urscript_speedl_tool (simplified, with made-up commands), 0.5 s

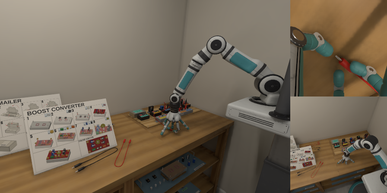R 223 558 1047, 0 100 0, -42 0 91, 36, tips 0 -26 133, 113 -36 129, 15 21 132, -15 21 132, -113 -37 129. Base. Camera 570, 1 28 96, 100 -4 0

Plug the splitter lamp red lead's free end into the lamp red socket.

speedl(in_tool([-0.001, -0.001, -0.044, 0.00, 0.00, 0.00]), a=5)
rq_move(196)
set_thumb([0.000, 0.000, 0.000])
set_index([0.000, 0.000, 0.000])
set_middle([0.000, 0.000, 0.000])
set_ring([0.000, 0.000, 0.000])
set_little([0.000, 0.000, 0.000])
set_base([0.000, 0.000, 0.000])
